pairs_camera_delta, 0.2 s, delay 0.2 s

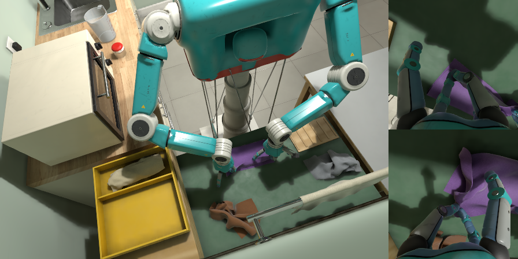R 129 172 1014, 14 46 88, 93 25 -28, 0, tips 0 7 120, 75 0 121, 0 20 120, -75 0 121. L 337 115 1017, 15 52 84, 12 84 -54, 0, tips 0 4 124, 75 0 122, 0 -4 127, -75 0 122. Base. Camera 1773, -14 -46 -88

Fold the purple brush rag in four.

R: position x=+1 y=+1 z=+3 rotation rx=-1.9 ry=-6.5 rz=-12.3 thumb thumb_x=+0 thumb_y=+13 thumb_z=-10 index index_x=+1 index_y=+0 index_z=+0 middle middle_x=+0 middle_y=-20 middle_z=-10 ring ring_x=-1 ring_y=+0 ring_z=+0 | L: position x=+1 y=+1 z=+4 thumb thumb_x=+0 thumb_y=-21 thumb_z=-15 index index_x=+0 index_y=+0 index_z=+0 middle middle_x=+0 middle_y=+34 middle_z=-24 ring ring_x=+0 ring_y=+0 ring_z=+0
